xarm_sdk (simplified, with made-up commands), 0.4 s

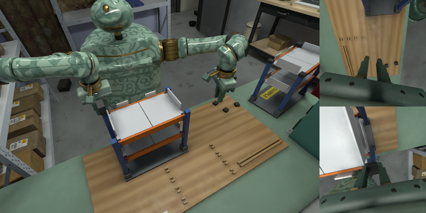R 371 -109 321, 0 0 -100, 25 -97 0, 26. L 391 381 296, 0 0 -100, -100 4 0, 21. Base. Camera 883 43 813, -69 11 -71, 20 98 -5
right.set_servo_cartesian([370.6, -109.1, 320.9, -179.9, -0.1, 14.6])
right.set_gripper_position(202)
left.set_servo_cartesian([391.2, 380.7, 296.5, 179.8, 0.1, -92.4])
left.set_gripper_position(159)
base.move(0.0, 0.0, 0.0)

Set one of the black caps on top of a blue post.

right.set_servo_cartesian([370.3, -109.2, 316.0, -179.8, -0.1, 14.6])
right.set_gripper_position(318)
left.set_servo_cartesian([391.2, 380.6, 296.5, 179.8, 0.1, -92.4])
